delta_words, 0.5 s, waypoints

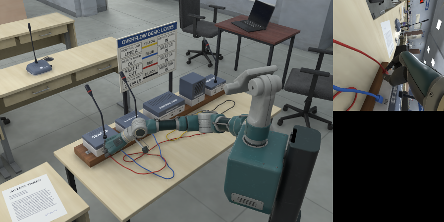R -279 1054 1236, -46 78 42, -71 -4 -70, 3, tips 18 34 124, 18 58 125, 6 45 63, -10 43 56, -22 42 51. Base. Camera 1128, 0 55 84, 100 0 0

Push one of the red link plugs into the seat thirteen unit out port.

R left 7 down 4 away 7 tipaway 0 close 3t503524490i502477489m500499501r500500500l500500500 B500500500
